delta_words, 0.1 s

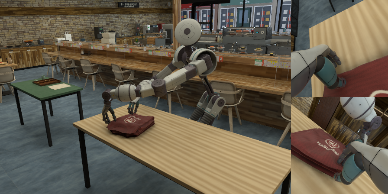R -146 839 2176, -15 96 -25, -50 -30 -82, 37, tips 21 29 153, 30 87 154, 6 87 155. L -330 846 2009, 40 88 -24, 76 -47 -46, 53, tips 21 -21 153, 30 -94 155, 5 -95 154. Base. Camera 909, -1 30 95, 100 4 0

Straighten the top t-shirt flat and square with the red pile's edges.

R right 0 tipaway 1 tipright 1 close 1t500501500i500500500m500500500 L left 4 away 2 cw 1 close 1t500500500i500500500m500500500
